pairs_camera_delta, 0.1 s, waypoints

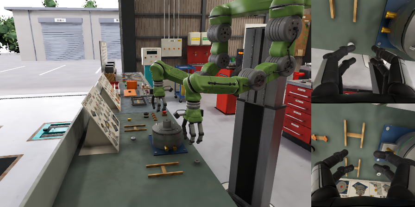R 18 41 1270, 1 96 27, 31 26 -92, 57, tips 18 -43 144, 18 30 132, -18 33 134, -18 -30 132. L 164 161 953, 1 96 27, -28 -26 92, 37, tips 19 27 146, 18 -26 147, -18 -26 147, -18 27 146. Base. Camera 519, -1 -96 -28

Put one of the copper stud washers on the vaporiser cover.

R: position x=-10 y=+10 z=+76 rotation rx=+0.4 ry=+10.8 rz=+3.2 grip=-21 thumb thumb_x=+0 thumb_y=+14 thumb_z=-14 index index_x=+0 index_y=-7 index_z=-1 middle middle_x=+0 middle_y=-9 middle_z=-4 ring ring_x=+0 ring_y=+7 ring_z=-1 | L: position x=+0 y=+0 z=+0 rotation rx=-0.1 ry=+0.0 rz=+0.0 grip=+1 thumb thumb_x=+0 thumb_y=+0 thumb_z=+0 index index_x=+0 index_y=-1 index_z=+0 middle middle_x=+0 middle_y=+1 middle_z=+0 ring ring_x=+0 ring_y=+0 ring_z=+0 | base forward=-1 left=+0 turn_left=+0.0
